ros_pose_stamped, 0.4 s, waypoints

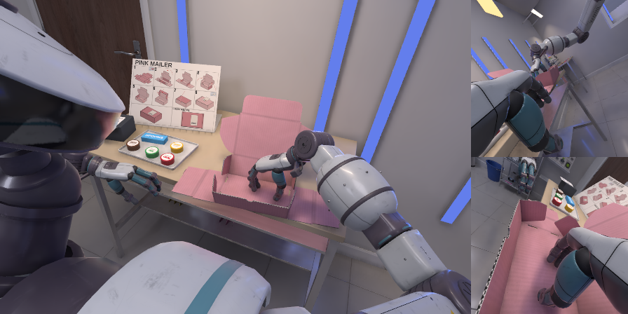R 722 -97 823, 0 1 -100, 22 98 0, 60, tips 21 18 153, 30 98 155, 6 98 154. L 553 277 794, 20 -52 -83, -27 79 -56, 76, tips 21 -10 153, 30 -106 155, 6 -107 154. Base. Camera 43 -249 1445, 76 30 -58, 39 -92 4
right_pose: {position: {x: 0.7220, y: -0.0969, z: 0.8229}, orientation: {x: -0.111, y: -0.994, z: -0.003, w: 0.001}}
right_gripper: {position: 0.0599}
right_thumb: {thumb_x: 0.0214, thumb_y: 0.0178, thumb_z: 0.1531}
right_index: {index_x: 0.0298, index_y: 0.0984, index_z: 0.1546}
right_middle: {middle_x: 0.0060, middle_y: 0.0977, middle_z: 0.1543}
left_pose: {position: {x: 0.5534, y: 0.2773, z: 0.7938}, orientation: {x: -0.160, y: 0.943, z: -0.286, w: 0.057}}
left_gripper: {position: 0.0759}
left_thumb: {thumb_x: 0.0213, thumb_y: -0.0102, thumb_z: 0.1535}
left_index: {index_x: 0.0297, index_y: -0.1060, index_z: 0.1545}
left_middle: {middle_x: 0.0059, middle_y: -0.1069, middle_z: 0.1543}
base: {forward: 0.0000, left: 0.0000, turn_left: 0.000}

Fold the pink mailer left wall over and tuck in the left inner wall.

right_pose: {position: {x: 0.7226, y: -0.0979, z: 0.8091}, orientation: {x: -0.109, y: -0.994, z: -0.012, w: 0.002}}
right_gripper: {position: 0.0572}
right_thumb: {thumb_x: 0.0196, thumb_y: 0.0186, thumb_z: 0.1533}
right_index: {index_x: 0.0298, index_y: 0.0956, index_z: 0.1546}
right_middle: {middle_x: 0.0060, middle_y: 0.0979, middle_z: 0.1543}
left_pose: {position: {x: 0.5584, y: 0.2761, z: 0.7793}, orientation: {x: -0.160, y: 0.936, z: -0.307, w: 0.059}}
left_gripper: {position: 0.0763}
left_thumb: {thumb_x: 0.0214, thumb_y: -0.0098, thumb_z: 0.1535}
left_index: {index_x: 0.0297, index_y: -0.1063, index_z: 0.1545}
left_middle: {middle_x: 0.0059, middle_y: -0.1060, middle_z: 0.1543}
